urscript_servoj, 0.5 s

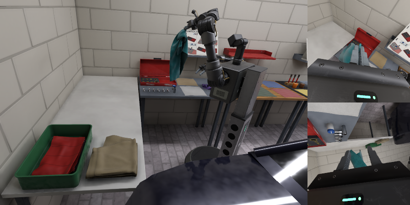R joints 84 69 -83 113 -40 29 68, 495 -244 1026, 14 84 -53, -99 17 0, 50. L joints 162 16 -103 91 -71 12 -19, 525 85 1491, 87 -15 -47, -17 -99 -1, 4. Torso joints 706. Base. Camera -446 1499 1626, 59 -66 -46, -72 -70 7
servoj([1.4575, 1.1990, -1.4421, 1.9783, -0.7030, 0.5031, 1.1846]) # right
rq_move(139) # right
servoj([2.8258, 0.2770, -1.7961, 1.5826, -1.2474, 0.2085, -0.3283]) # left
rq_move(245) # left
set_torso([0.706])
set_base([0.000, 0.000, 0.0000])

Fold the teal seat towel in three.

servoj([1.4570, 1.1992, -1.4418, 1.9808, -0.7018, 0.5006, 1.1851]) # right
servoj([2.8289, 0.2777, -1.7950, 1.5864, -1.2500, 0.2076, -0.3243]) # left
rq_move(248) # left
set_base([0.012, 0.002, 0.2977])
